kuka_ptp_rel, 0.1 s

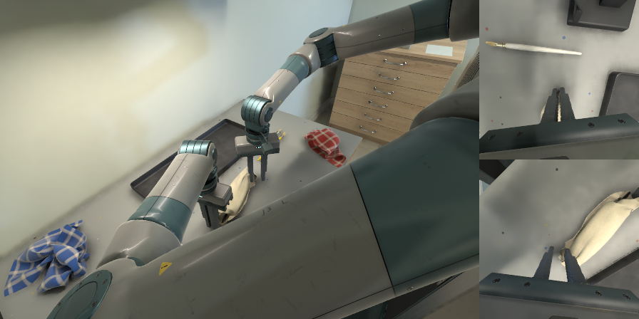R joints 70 5 -100 92 -111 79 -43, 502 81 798, 0 0 -100, 72 69 0, 28. L joints 57 54 -84 111 64 -78 -17, 506 304 794, 0 1 -100, 97 24 0, 6. Torso joints 774. Base. Camera 194 531 1378, 48 -56 -67, -79 -61 -5

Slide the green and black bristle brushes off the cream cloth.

R: GRIP(24.3)
L: GRIP(7.4)
